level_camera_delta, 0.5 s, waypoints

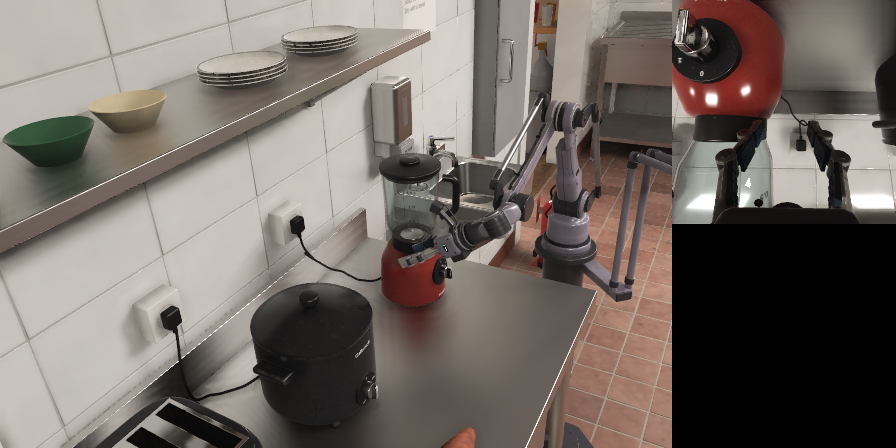R 120 749 1237, -71 53 47, -55 0 -83, 63. Camera 1820, -4 47 88, 100 9 0

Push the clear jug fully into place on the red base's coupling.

R500500505500500500499
